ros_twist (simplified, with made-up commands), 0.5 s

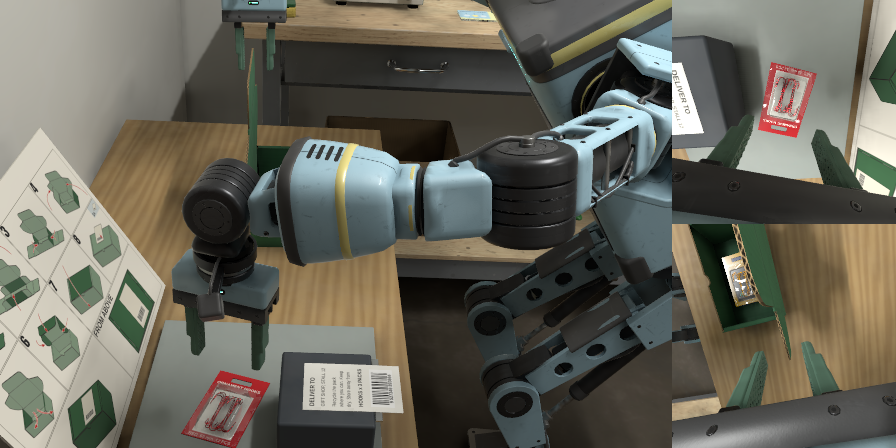R 613 -154 948, -3 20 -98, 100 2 -3, 40. L 593 477 828, 1 0 -100, 96 -28 1, 66. Base. Camera 496 1166 1450, -3 -84 -54, -100 0 5

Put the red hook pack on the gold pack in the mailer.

right_twist: {linear: {x: 0.000, y: 0.000, z: 0.000}, angular: {x: 0.00, y: 0.00, z: 0.00}}
right_gripper: {position: 0.040}
left_twist: {linear: {x: 0.002, y: 0.004, z: -0.008}, angular: {x: 0.00, y: 0.00, z: 0.00}}
left_gripper: {position: 0.066}
cmd_vel: {linear: {x: 0.000, y: 0.000}, angular: {z: 0.000}}
